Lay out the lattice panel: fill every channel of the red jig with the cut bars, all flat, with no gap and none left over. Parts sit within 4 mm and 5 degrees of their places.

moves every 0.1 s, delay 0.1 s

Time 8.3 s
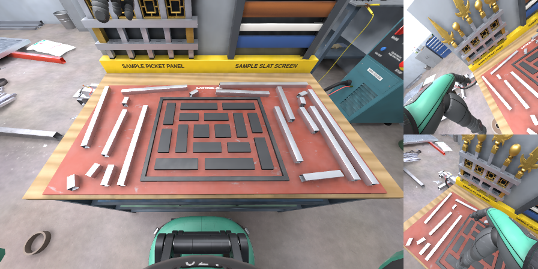C557 R467516309464588468476524594096t515488623i524605624m506606625r490540567l478539559e569495281 L391507299500600501499501400096t515512623i524395624m506394625r490459567l479461560e373517217 E500541

R480487475478496529500e521510500
R482480477476498531500e523511499
R486472482473501533500e522512499
R490464489471504535500e524513498
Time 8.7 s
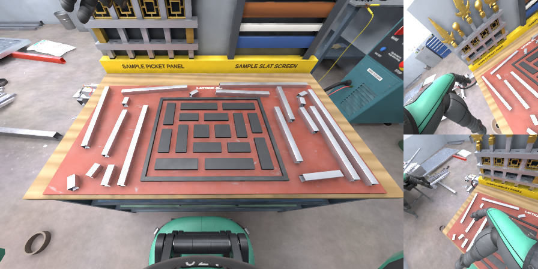C557 R458508299436552443459540582096t515488623i524605624m506606625r490540567l478539559e577499281 L391507299500600501499501400096t515512623i524395624m506394625r490459567l479461560e373517217 E500541

R497458498469508536500e525514497
R504453510467512536500e525515496
R513454523464516536500e524515495
R523459538462520536500e527518493
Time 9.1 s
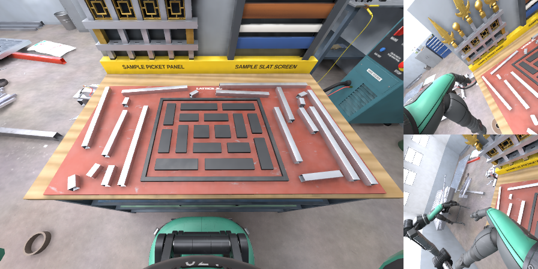C556 R458488302417488446448550569096t515488623i524605624m506606625r490540567l478539559e587504280 L391507299500600501499501400096t515512623i524395624m506394625r490459567l479461560e373517217 E500541

R533466552461524535500e526516491
R544480564459527532500e524517490
R554497572457530529500e526515489
R564519574456533526500e524517488
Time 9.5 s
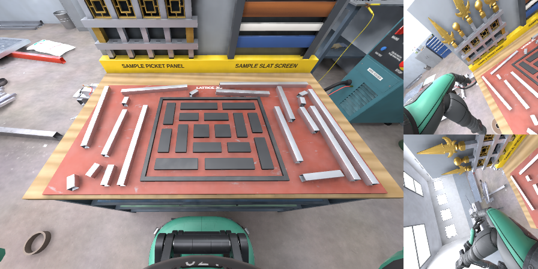C557 R475477328425434499446561557096t515488623i524605624m506606625r490540567l478539559e597510276 L391507299500600501499501400096t515512623i524395624m506394625r490459567l479461560e373517217 E500541

R572540571454536522500e523517487
R577562563453537518500e523516485
R581580548452537513500e521514484
R582595529451537509500e521516483
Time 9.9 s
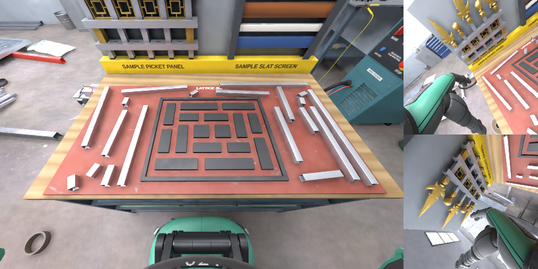C556 R506499356461441571451579538096t515488623i524605624m506606625r490540567l478539559e606517270 L391507300500600501499501400096t515512623i524395624m506394625r490459567l479461560e373518217 E500541

R583605508449536506500
R581606488448535505500
R577600471449532506500
R569587461452529510500
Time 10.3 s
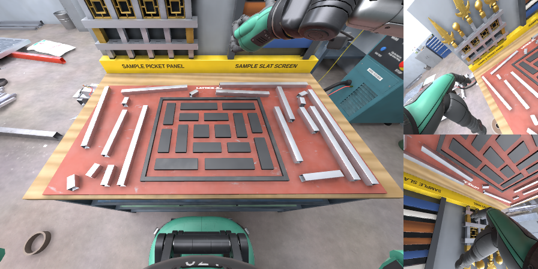C557 R544548353511511599452587495096t515488623i524605624m506606625r490540567l478539559e615523261 L391507299500600501499501400096t515512623i524395624m506394625r490459567l479461560e373517217 E500541

R561572457456527515500e518518474
R552557456460525519500e517518472
R544545456464525521500e516515470
R537534457467524522500e513511471
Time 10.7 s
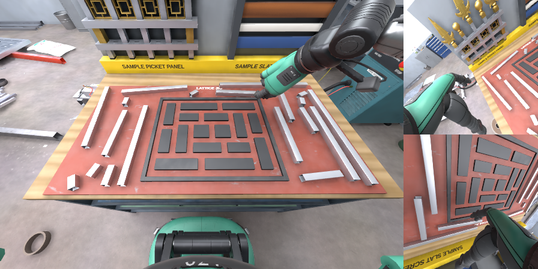C557 R563571336529559575429566475096t515488623i524605624m506606625r490540567l478539559e622529250 L391507299500600501499501400096t515512623i524395624m506394625r490459567l479461560e372517217 E500541

R530525458470522521500e512508470
R524517460473520520500e509506473
R519510463476519518500
R516505466478517516500
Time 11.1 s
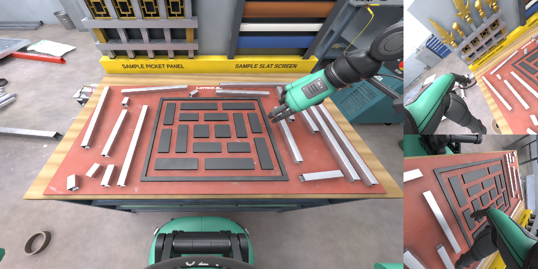C557 R573580318524589538408534479096t515488623i524605624m506606625r490540567l478539559e626532238 L391507299500600501499501400096t515512623i524395624m506394625r490459567l479461560e373517217 E500541

R514501470481516515500
R511498474484514514500
R509496478486512512500
R507495482488509510500
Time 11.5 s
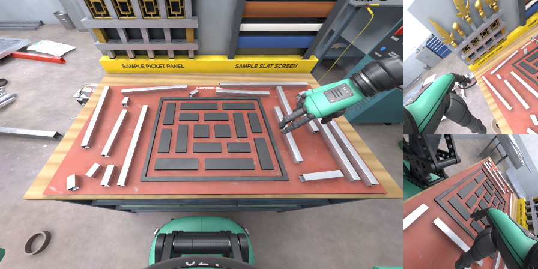C557 R577580306510599513401511492096t515488623i524605624m506606625r490540567l478539559e628532229 L391507299500600501499501400096t515512623i524395624m506394625r490459567l479461560e373517217 E500541

R505495485490507508500
R504496489493506506500
R503496492495504504500
R502498495497503503500
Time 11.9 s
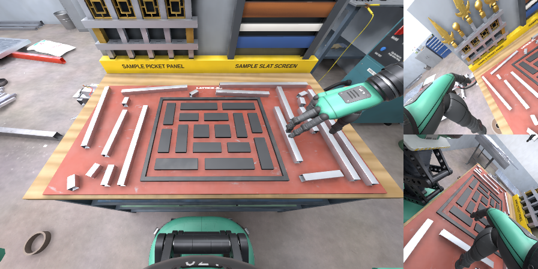C557 R578578300502600502400502500096t515488623i524605624m506606625r490540567l478539559e628531225 L391507299500600501499501400096t515512623i524395624m506394625r490459567l479461560e373517217 E500541

hold
R500500499
hold
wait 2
R500503509t500504501i500493501m500496500 L499508507t500496501i500507501m500504500
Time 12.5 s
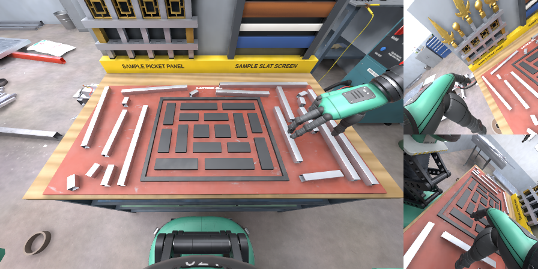C557 R578578300500600500400500501096t515488623i524605624m506606625r490540567l478539559e628531224 L391507299500600501499501400096t515512623i524395624m506394625r490459567l479461560e373517217 E500541

R500509519t500510501i500487501m500490500 L498517514500499500500t500490501i500513501m500510500
R500517529t500511501i500486501m500488500 L498530524t500489501i500514501m500512500
R499523534500499500500t500513500i500489500m500488500 L499537530500499500500t500487500i500511500m500512500
R499527533t500512500i500489500m500488500 L502544534500499500500t500488500i500511500m500512500e500540530
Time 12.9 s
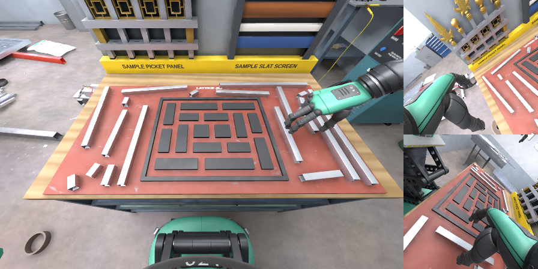C556 R579584310500600500400500501077t515500624i524590626m506594625r490540567l478539559e627533234 L390517308500600501500501400077t515500624i524410626m506406625r490459567l479461560e371526224 E500541

R499528528t500513500i500489500m500488500 L503548535500498500500t500487500i500511500m500512500e502535523
R501524518t500513500i500489500m500488500e494510517 L506550534t500487500i500511500m500512500e503530517
R501516510t500512500i500488500m500488500 L509547533500498500500t500488500i500512500m500512500e504524515
R500510503t500510500i500493500m500488500 L512549533500498500500t500490500i500507500m501512500
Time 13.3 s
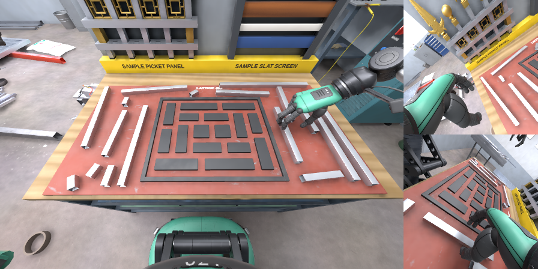C556 R579594318500600500400500500047t515516624i524576626m506579625r490540567l478539559e624537243 L392536322500600500503500400047t515484624i524424626m506421625r490459567l479461560e373539232 E500541

R500503502t500509500i500494500m500495500 L514548534t500491500i500506500m501505500
Rt500502500i500496500m500495500 L517547535501498501500t500498500i500503500m500505500
Rt500503500i500497500m500497500 L520546534t500497500i500503500
Ri500497499r500501499 L523544534501498500500i500503500r500500499
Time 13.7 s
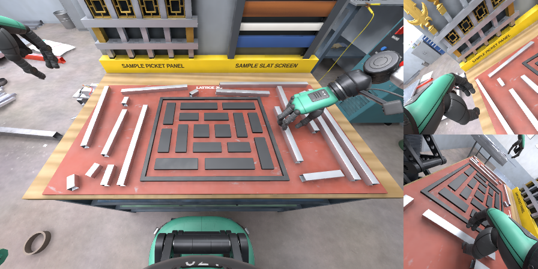C557 R579594318500600500400500500033t515522624i524569626m506571625r490540567l478539559e624537243 L399555335500600500505500400033t515478624i524430626m506429625r490459567l479461560e376548240 E500541

Rt500507499i499496499m500496499r500501498l501501499 L525543534t500493499i499504499m500504499r500500498l500500498
Rt500501500i499500500m500499500r500501500l501500500 L528542534500498500500t500499500i500501500m500501500r500501500l500500499
Ri500502500l500500501 L531539535i500498500l500500501
Rr500500501l500500501 L535535535501498500500l500500501
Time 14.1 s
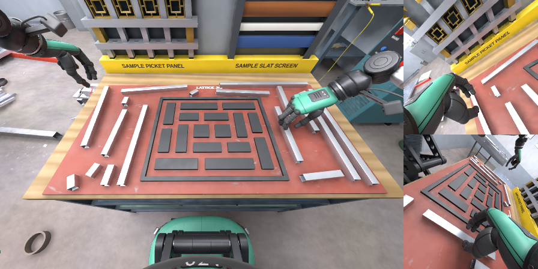C557 R579594318500600500400500500029t515525624i523569625m506569625r490541566l479539559e624537243 L411574351500600500507500400029t515475624i524431625m506431625r491460566l479461559e384558252 E500541

L538532535501498500500m500499500
Rm500501500 L541528535
L543524535500498500500
L545518535
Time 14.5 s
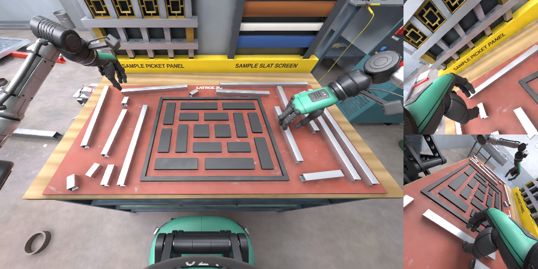C557 R579594318500600500400500501030t515524624i524569625m506569625r490541566l479539560e624537243 L426584363501600500509500400030t515476624i524430626m506431625r490460566l479461560e397564265 E500541

L546514534501498500500
L542513530
L535514524
L523514515501499500500
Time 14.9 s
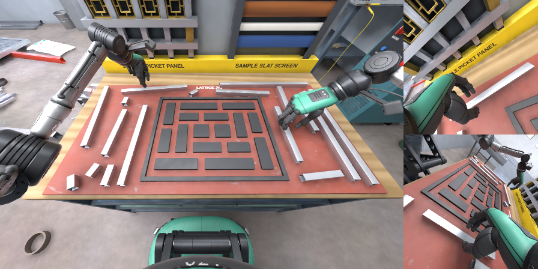C557 R579594318500600500400500500030t515524624i524569625m506570625r490541566l479539560e624537242 L444591376500600500511500401030t515476624i524430626m506431625r490460566l479461560e412565276 E500541

L513512508
L504507503
L501503501
hold
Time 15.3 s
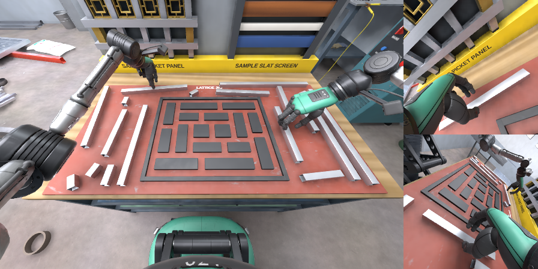C557 R579594318500600500400500500030t515524624i524569625m506570625r490541566l479539560e624537243 L446594378501600501512501401030t515476624i524430626m506431625r490460566l479461560e415566277 E500541

hold
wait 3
L499498499
hold
hold
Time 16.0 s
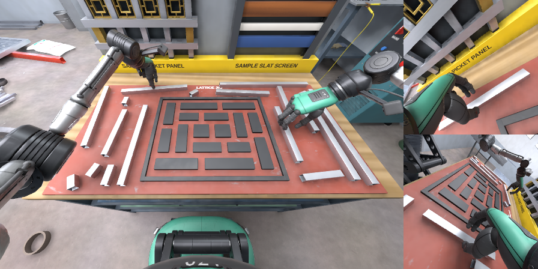C557 R579594318500600500400500500030t515524624i524569625m506570625r490541566l479539560e624537243 L446593378501600501512501401030t515476624i524430626m506431625r490460566l479461560e415566277 E500541

L500500500
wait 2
R499504500 L500505500
R499509500 L499510500
R500513499 L499514499
